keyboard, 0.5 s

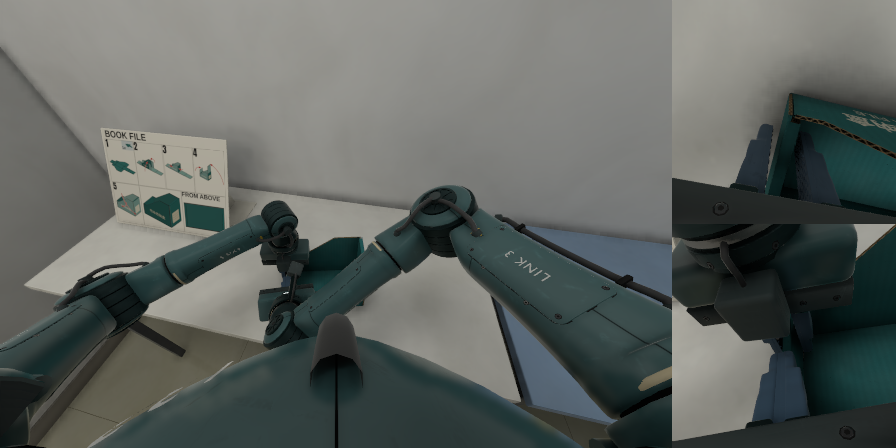R -122 497 286, -22 57 79, 97 10 20, 0. L -126 533 334, -4 100 0, 100 4 4, 22. Base. Head 0 46. Camera 578, 0 71 70, 100 0 0

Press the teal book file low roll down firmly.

L> a1 r39 w42 l2
